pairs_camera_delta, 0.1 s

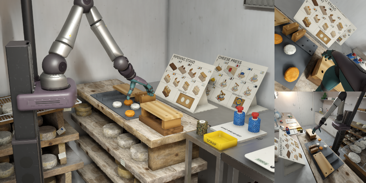R 10 29 2029, 2 96 30, 85 -17 50, 96, tips 15 -22 117, 21 115 118, 4 116 119, -13 117 116, -28 114 96. Base. Camera 768, 0 -95 -30

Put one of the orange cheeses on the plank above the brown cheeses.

position x=-40 y=+22 z=+39 rotation rx=-0.1 ry=+0.9 rz=+1.1 thumb thumb_x=+0 thumb_y=+0 thumb_z=+0 index index_x=+0 index_y=+0 index_z=+0 middle middle_x=+0 middle_y=+0 middle_z=+0 ring ring_x=+0 ring_y=+0 ring_z=+0 little little_x=+0 little_y=+0 little_z=-1 | base forward=+0 left=+0 turn_left=+0.0
